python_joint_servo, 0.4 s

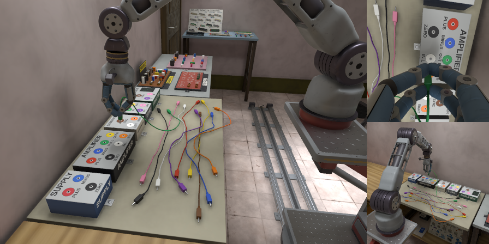R joints -12 45 78 2 53 4, 924 143 180, 7 4 -100, 99 11 8, 0, tips 18 -3 146, 18 6 147, -18 8 146, -18 -8 146. Torso joints 467. Base. Camera 659 776 514, 9 -86 -49, -99 -11 2
arm.servo_j([-0.201, 0.783, 1.355, 0.029, 0.925, 0.074])
arm.gripper.move(0.000)
arm.move_thumb(0.018, -0.003, 0.146)
arm.move_index(0.018, 0.006, 0.147)
arm.move_middle(-0.018, 0.008, 0.146)
arm.move_ring(-0.018, -0.008, 0.146)
torso.move(0.467)
base.move(0.000, 0.000, 0.000)

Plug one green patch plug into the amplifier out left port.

arm.servo_j([-0.286, 0.970, 1.057, -0.268, 1.128, 0.182])
arm.move_thumb(0.018, 0.030, 0.122)
arm.move_index(0.018, -0.041, 0.105)
arm.move_middle(-0.018, -0.036, 0.109)
arm.move_ring(-0.018, 0.036, 0.109)
